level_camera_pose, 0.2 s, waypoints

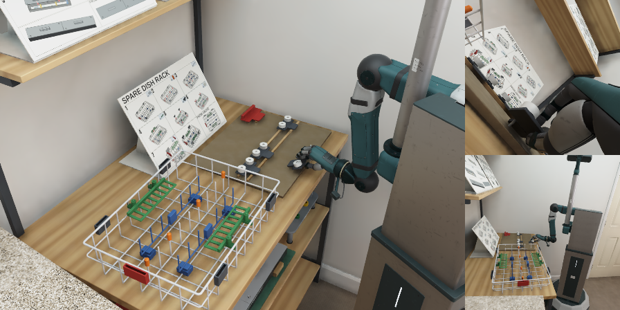R 235 956 1298, -53 58 62, -53 -80 29, 6, tips 15 32 124, 16 61 126, 6 44 74. Base. Camera 998, 0 58 81, 100 0 0
R559739574447558562447420529006t500500500i500500500m500500500 B500500500

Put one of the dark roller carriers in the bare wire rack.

R559739574448558562447421530000t500503500i500497500
